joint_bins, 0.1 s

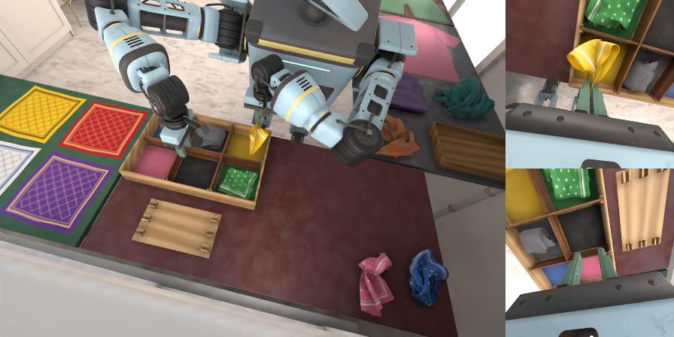R joints 144 59 -122 121 101 -78 -33, 419 -289 203, 1 1 -100, 100 -1 1, 30. L joints 106 -8 -84 117 88 -98 -55, 226 -90 185, -1 0 -100, 1 -100 0, 3. Torso joints 444. Base. Camera 785 -43 793, -51 -4 -86, -22 97 9

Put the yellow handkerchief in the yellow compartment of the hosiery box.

128 128 128 128 128 128 128 70 128 122 127 122 127 129 128 8 128 128 128 128
